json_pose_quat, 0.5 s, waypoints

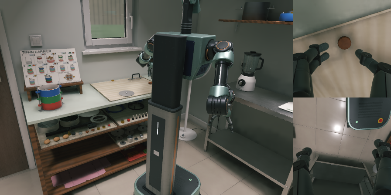R 161 -267 794, 0 0 -100, 0 100 0, 126, tips 0 -75 146, 12 74 147, -12 74 147. L 485 618 891, 0 1 -100, -57 -82 0, 55, tips 0 37 145, 12 -36 147, -12 -35 147. Base. Camera -1041 -651 1465, 70 61 -38, 66 -75 3
{"right": {"position": [0.161, -0.267, 0.794], "rotation": [0.001, 0.000, -1.000, 0.000], "gripper": 0.126, "thumb": [0.000, -0.075, 0.146], "index": [0.012, 0.074, 0.147], "middle": [-0.012, 0.074, 0.147]}, "left": {"position": [0.485, 0.618, 0.891], "rotation": [0.003, -0.955, 0.298, 0.001], "gripper": 0.055, "thumb": [0.000, 0.037, 0.145], "index": [0.012, -0.036, 0.147], "middle": [-0.012, -0.035, 0.147]}, "base": [0.000, 0.000, 0.000]}

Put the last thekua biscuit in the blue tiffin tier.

{"right": {"position": [0.162, -0.267, 0.794]}, "left": {"position": [0.478, 0.613, 0.830], "rotation": [0.000, -0.955, 0.297, 0.000], "gripper": 0.056, "middle": [-0.012, -0.036, 0.147]}}
